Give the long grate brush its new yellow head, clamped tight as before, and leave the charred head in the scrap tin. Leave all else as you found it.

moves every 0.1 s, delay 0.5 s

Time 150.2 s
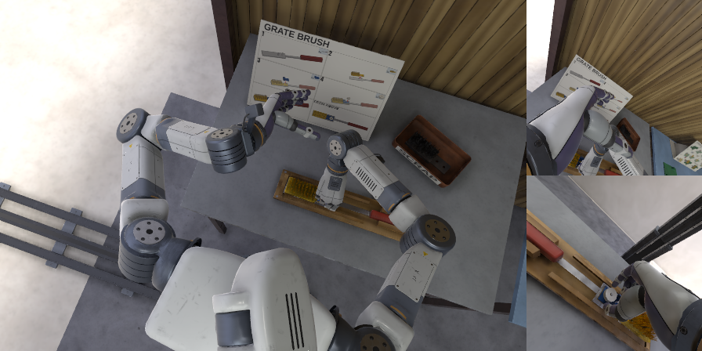C576 R559815311500600500479500402022t515521625i515572625m506544574r490540566l479539559e601744271 L531715336594535503514473405096t515512623i521394624m504394625r487393622l472396602e432744336

R500500500500513500500t500505500i500494500
R500500500500526500500t500502499i500498499
R500501500500541500500t501507498i501493498m500500499r500500499l500500499
R500501500500551501500t502512496i502488496m500500497r500500497l500500497e524509467
R500500500501557501500t502515496i502485496
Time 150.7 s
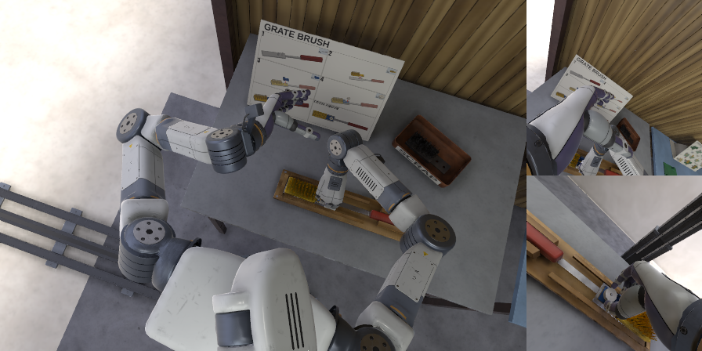C576 R559815311500600500479500402014t515527625i515568626m506544574r490540566l479539559e601744271 L531715336594535503514473405096t515512623i521394624m504394625r487393622l472396602e432744336

R500500500501558500500m500500497r500500497l501500497
R500500500500559500500m500500497r500500497
R500500500500558501500m500500497l501501498e523503452
R500500500501558501500m500500497r500500497l500500498
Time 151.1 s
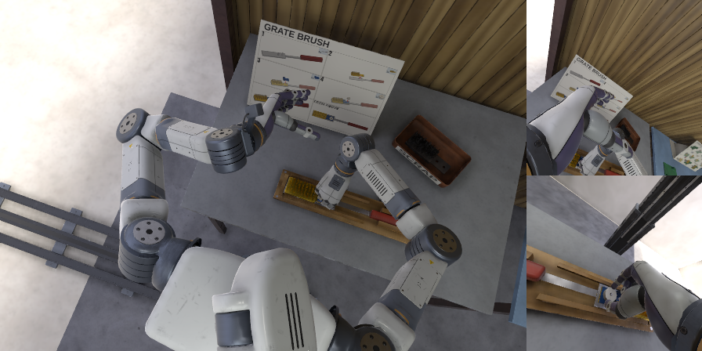C576 R559815311501600500440500420012t515528624i516567625m506544574r490540565l479539559e604747266 L531715336594535503514473405096t515512623i521394624m504394625r487393622l472396602e432744336

R500500500501556500500e513504455
R499500500501555500500m500500497r500501497l500500498e498522453
R498500500501554501500e479541452
R499500500500556501500i501487496m500500497l500501498e465550454
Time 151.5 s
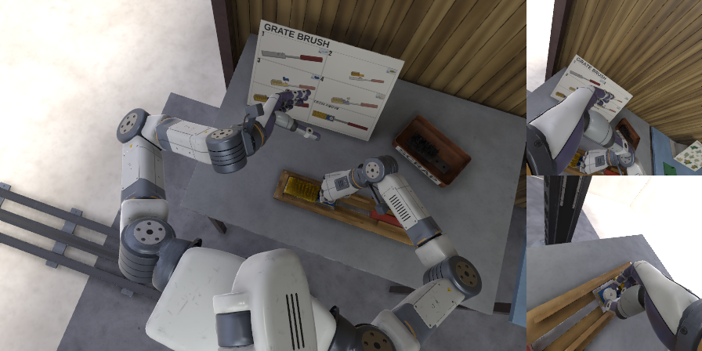C576 R559815311501600499401501490011t515529624i516566625m506544569r490540561l479539555e615750248 L531715336594535503514473405096t515512623i521394624m504394625r487393622l472396602e432744336

R500500500500557500500r499501498
R500501501500558499500e452543476
R500501501500558499500t503514496m500501499r499501499l500501499
R500500501500558499500
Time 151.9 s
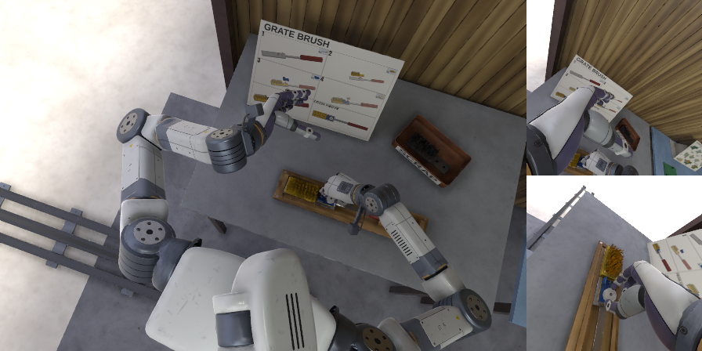C576 R559815311501600500422501563011t515529624i516566625m507544566r490541558l479539553e620754230 L531715336594535503514473405096t515512623i521394624m504394625r487393622l472396602e432744336

R500500501500559499500
R500500500500553499500
R499501500499541499500
R499501500499526499500
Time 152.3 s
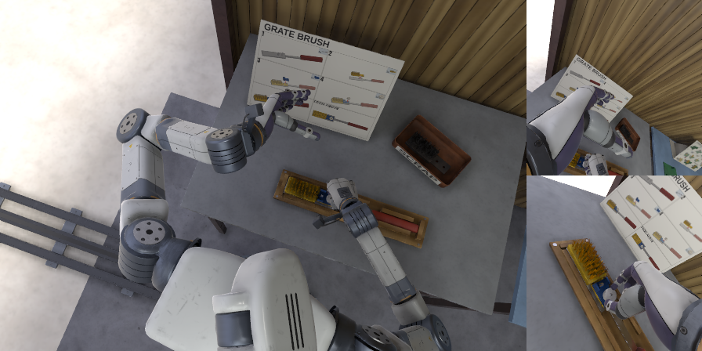C576 R559815311500600500490500600011t515529624i515565625m507544564r490542556l478540551e604772215 L531715336594535503514473405096t515512623i521394624m504394625r487393622l472396602e432744336

Rt500509498i500495499r500501500l500500501
Rt500507498i500496499m500500502r500500502l501500502
Rt501507498m500499503r500500503l501500503
R500502500499500500500m500499504r500499503l501499502
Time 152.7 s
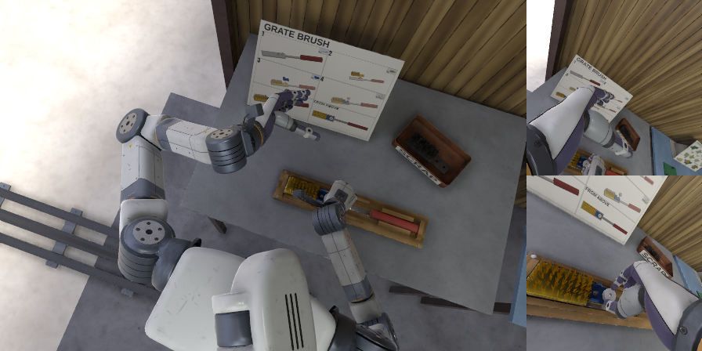C576 R559814311499600501562499579011t516528624i515564625m507545563r490542556l478541551e579786215 L531715336594535503514473405096t515512623i521394624m504394625r487393622l472396602e432744336

Rt501505499i501497500m500500501r500500501
Rt500501500i500499500m500501499r500500499l500500499
Rt500499500i500501500m500500498
Rt500497500i500503500m500500498r500500498
